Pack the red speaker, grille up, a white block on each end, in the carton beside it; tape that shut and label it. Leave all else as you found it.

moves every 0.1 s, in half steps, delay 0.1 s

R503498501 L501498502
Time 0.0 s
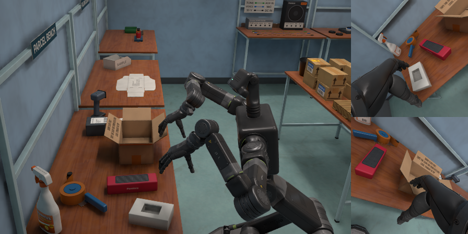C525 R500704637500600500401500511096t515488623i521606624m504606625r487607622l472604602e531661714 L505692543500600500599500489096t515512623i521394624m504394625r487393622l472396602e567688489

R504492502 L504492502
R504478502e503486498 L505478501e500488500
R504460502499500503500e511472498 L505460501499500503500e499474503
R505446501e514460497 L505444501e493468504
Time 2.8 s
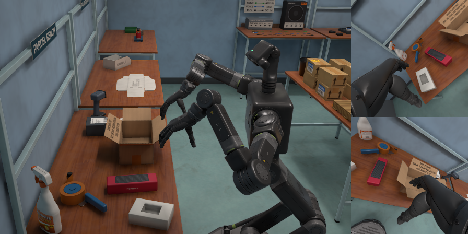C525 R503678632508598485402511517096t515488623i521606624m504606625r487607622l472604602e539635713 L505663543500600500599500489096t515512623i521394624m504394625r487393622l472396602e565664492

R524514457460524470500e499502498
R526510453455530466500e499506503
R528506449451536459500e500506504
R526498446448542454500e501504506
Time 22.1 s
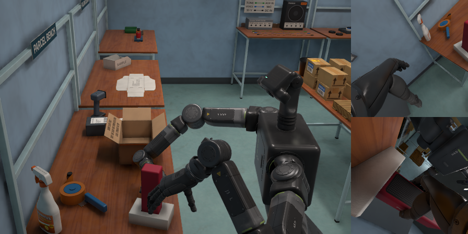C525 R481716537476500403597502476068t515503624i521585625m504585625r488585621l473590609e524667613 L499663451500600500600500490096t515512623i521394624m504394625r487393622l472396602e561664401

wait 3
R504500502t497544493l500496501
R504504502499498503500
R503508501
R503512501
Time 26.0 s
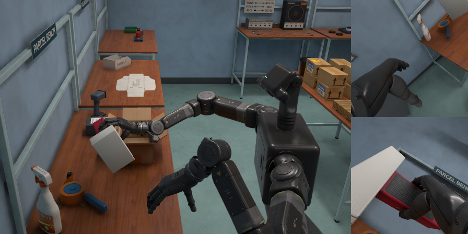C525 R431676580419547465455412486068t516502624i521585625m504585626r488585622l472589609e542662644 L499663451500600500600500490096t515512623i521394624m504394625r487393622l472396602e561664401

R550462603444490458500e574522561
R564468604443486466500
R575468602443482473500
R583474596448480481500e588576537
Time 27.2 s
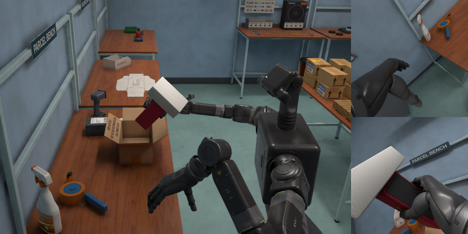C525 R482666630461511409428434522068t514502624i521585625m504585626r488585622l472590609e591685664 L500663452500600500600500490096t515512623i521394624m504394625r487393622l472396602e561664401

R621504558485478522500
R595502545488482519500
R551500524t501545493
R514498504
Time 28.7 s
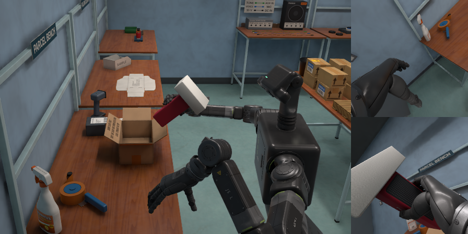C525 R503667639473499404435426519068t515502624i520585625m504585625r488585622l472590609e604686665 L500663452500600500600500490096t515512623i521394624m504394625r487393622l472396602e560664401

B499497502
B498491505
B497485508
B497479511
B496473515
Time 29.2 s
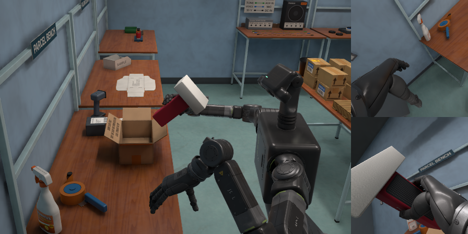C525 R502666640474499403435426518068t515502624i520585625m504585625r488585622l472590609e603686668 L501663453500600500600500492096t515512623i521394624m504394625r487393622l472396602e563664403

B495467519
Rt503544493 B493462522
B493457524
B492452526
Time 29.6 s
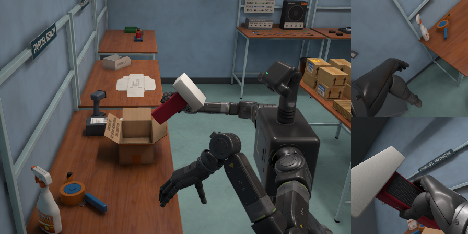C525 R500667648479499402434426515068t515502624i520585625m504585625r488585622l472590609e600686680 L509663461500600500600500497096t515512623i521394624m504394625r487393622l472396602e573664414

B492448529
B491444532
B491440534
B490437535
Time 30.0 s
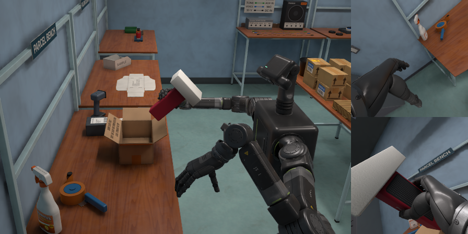C525 R496667660487499401433426510068t516502624i520585625m504585625r488585622l472589609e592686700 L520663474500600500600500505096t515512623i521394624m504394625r487393622l472396602e588664433

B490434536
B490432538
B490430539
B490428540
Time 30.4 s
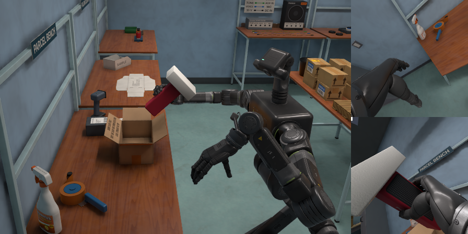C525 R490667676498499400432426503068t516502624i520585625m504585625r488585622l472589609e581686725 L533663493500600500599500515096t515512623i521394624m504394625r487393622l472396602e604664459

B489428540
B489429540
Rt501545493m500490499 B489429540
B490429540
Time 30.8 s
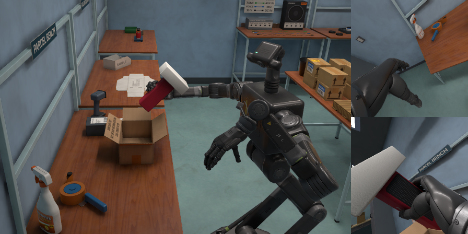C525 R480667691509498400432426495068t516502624i520585625m504585625r488585622l472589609e565686751 L544662515500600500596500527096t515512623i521394624m504394625r487393622l472396602e619664489

B490430539
B490432538
B490434537
B490438535
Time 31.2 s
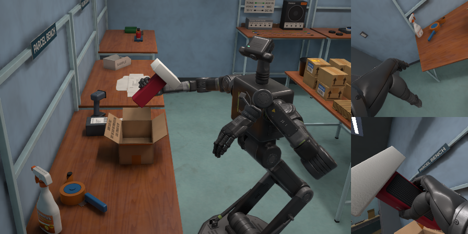C525 R469667705521499402434426487068t516502624i520585625m504585626r488585622l472589609e547686774 L553663537500600500593500537096t515512623i521394624m504394625r487393622l472396602e631664520

B491441533
B491445530
B492448529
B493454526
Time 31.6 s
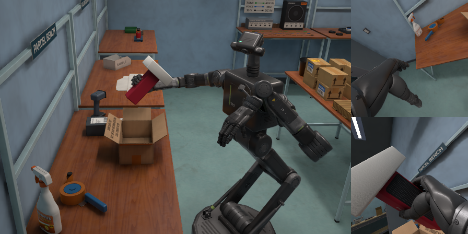C525 R459667716530499405435426481068t516502624i520585625m504585626r488585622l472589609e530686792 L559663557500600500589500546096t515512623i521394624m504394625r487393622l472396602e638664547

B493458524
Rt500545493i501479498m501490498l502497501 B494464520
B495469517
B496475514
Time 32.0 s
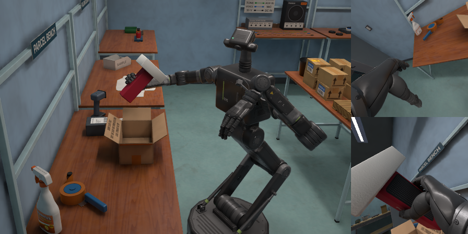C525 R450667723537498407437426476068t516502624i520585625m504585626r488585622l472590609e516686804 L561662571500600500585500552096t515512623i521394624m504394625r487393622l472396602e641664567

Rl502497501 B496481511
B497486508
B499492504
hold
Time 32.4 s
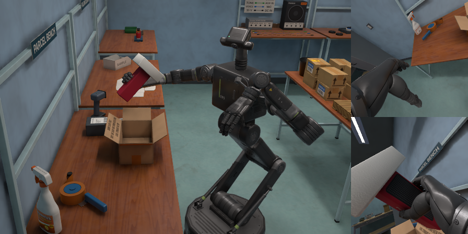C525 R446667726540498408437426474068t516502624i521585626m504585626r488585622l472591609e509686809 L562663578500600500583500555096t515512623i521394624m504394625r487393622l472396602e642664577

hold
hold
hold
hold
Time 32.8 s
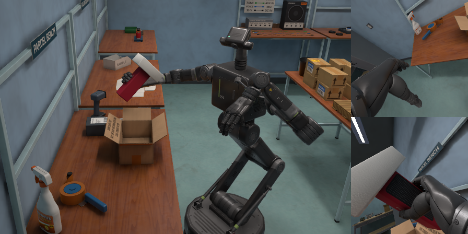C525 R446667726540499408438426474068t516502624i521585626m504585626r488585622l472591609e509686810 L562663578500600500583500555096t515512623i521394624m504394625r487393622l472396602e642664578

R485506522510500478500
R468516541521500456500
R459526553527500443500
R463532551527500443500
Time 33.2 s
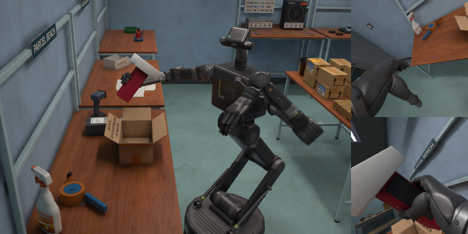C525 R443669730540499408428437470068t516502624i521585626m504585626r488585622l472591609e509680813 L562663579500600500583500555096t515512623i521394624m504394625r487393622l472396602e641664578

R467546542524500449500
R473562534521500456500 L502500496
R481584523518500462500
R487600517516498468500
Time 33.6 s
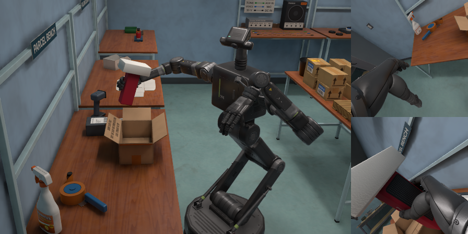C525 R436678739540499408412472462068t516502624i521585626m504585626r488585622l472591609e508668815 L562663579500600500583500555096t515512623i521394624m504394625r487393622l472396602e642664578

R492610509512498472500
R494606506512500477500
R498570501508500486500
R500526500
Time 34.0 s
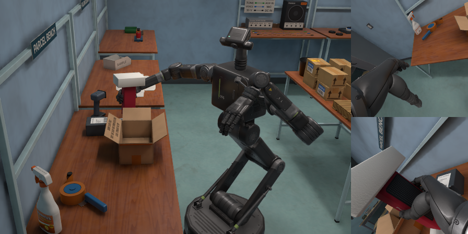C525 R434700742540499408409494460068t515502624i521585626m504585626r488585622l472591609e508678812 L562663579500600500583500555096t515512623i521394624m504394625r487393622l472396602e642664578

hold
hold
hold
hold
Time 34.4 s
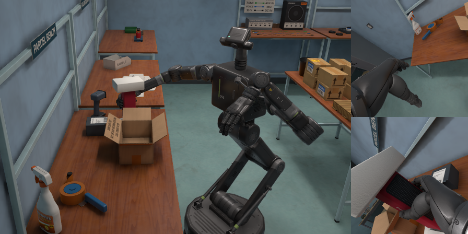C525 R434704742540500408408497460068t515502624i521585626m504585626r488585622l472591608e507681811 L562663579500600500583500555096t515512623i521394624m504394625r487393622l472396602e642664578

hold
R500492500
hold
hold
hold
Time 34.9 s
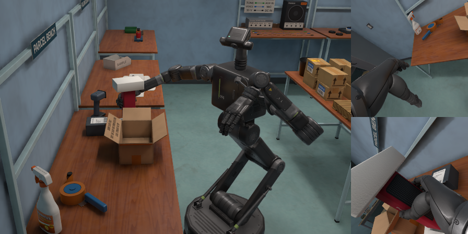C525 R433704743540500408408497460068t515502624i521585626m504585626r488585622l472591608e507680811 L562663579500600500583500555096t515512623i521394624m504394625r487393622l472396602e642664578

R502494496
R501498495501500497500
R503502494
R503506494
R501506495
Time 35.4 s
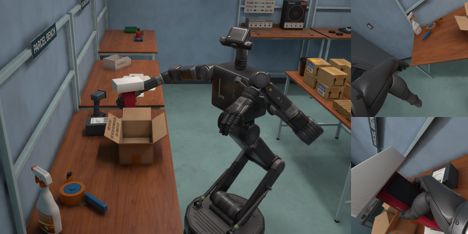C525 R434705742540499408408498460068t515502624i521585626m504585626r488585622l472591608e507681811 L562663579500600500583500555096t515512623i521394624m504394625r487393622l472396602e642664578

R501506497
R502506499
R503504498
R503504498
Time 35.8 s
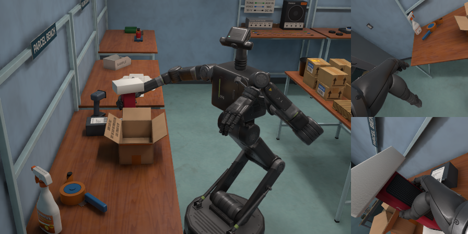C525 R434707742540499408408498460068t515502624i521585626m504585626r488585622l472591608e507682810 L562663579500600500583500555096t515512623i521394624m504394625r487393622l472396602e642664578

R502502499t502544493m500490498r500495499l501495501
R502504499
R501504497
R501506497i500478497l501495501
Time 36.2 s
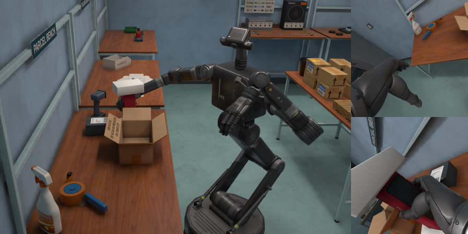C525 R434708742540500408408498460068t515502624i521585626m503585625r487585621l473589609e507684810 L562663579500600500583500555096t515512623i521394624m504394625r487393622l472396602e642664578

R502508499
R502508499
R502508499
R502506499
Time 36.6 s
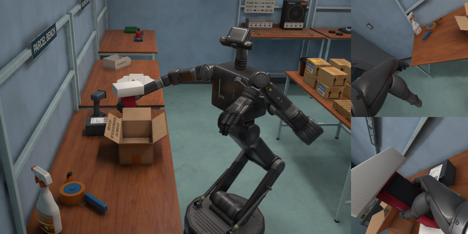C525 R434711742540499408408498460068t515502624i520585626m503585625r487585621l473588609e507686809 L562663579500600500583500555096t515512623i521394624m504394625r487393622l472396602e642664578

R503506498
R503506498
R501506497t503544493m501489498r501494500l500496501
R502508499
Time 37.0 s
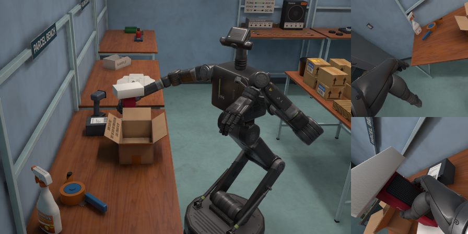C525 R434713742540499408408498460068t515502624i520585626m503585625r487585621l473588609e507687808 L562663579500600500583500555096t515512623i521394624m504394625r487393622l472396602e642664578

R502508499
R502508499
R501508497
R501512497
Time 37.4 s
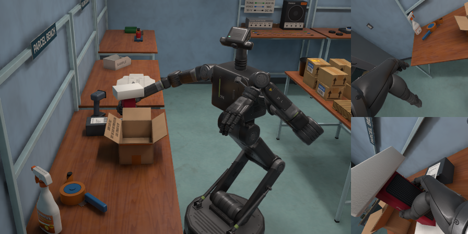C525 R434715742540499408408497460068t516502624i521585626m504585625r488585622l473587609e507689807 L562663579500600500583500555096t515512623i521394624m504394625r487393622l472396602e642664578

R501494497
hold
hold
hold
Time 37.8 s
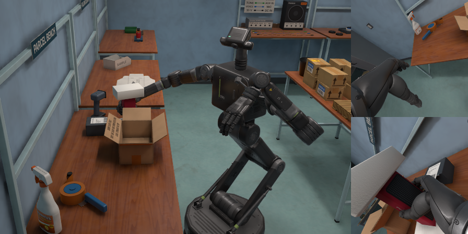C525 R434715742540500408408497460068t516502624i521585626m504585625r488585622l473587609e507689807 L562663579500600500583500555096t515512623i521394624m504394625r487393622l472396602e642664578

R502496499
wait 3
R502500499
R502504499
R502508499l499497501
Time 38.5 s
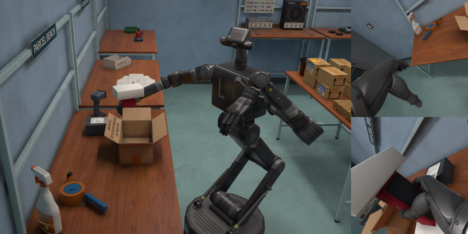C525 R434715742540499408408497460068t516502624i521585626m504585625r488585622l473587609e507689807 L562663579500600500583500555096t515512623i521394624m504394625r487393622l472396602e642664578

R501510497
R501514497
R500518500
R500520500
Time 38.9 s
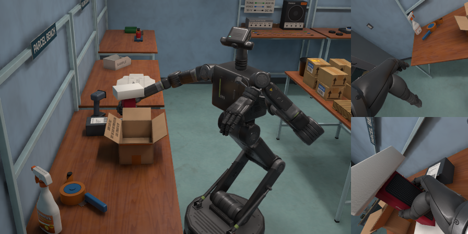C525 R434715742540499408408496460068t518502624i522585626m504585625r488585622l473587609e507690806 L563663579500600500583500555096t515512623i521394624m504394625r487393622l472396602e642664578

R499498498501500497500
R499496498t498544493l498498501
hold
hold
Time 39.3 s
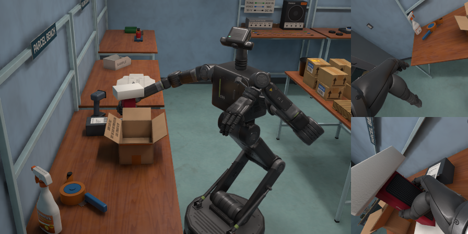C525 R434715742540499408408496460068t517502624i521585626m504585625r488585622l472589609e507689806 L562663579500600500583500555096t515512623i521394624m504394625r487393622l472396602e642664578

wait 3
R499496498500500500500
hold
Rt499544493l501496501
hold
R500500500t498531497i500484499m501493499r500496500l501497501
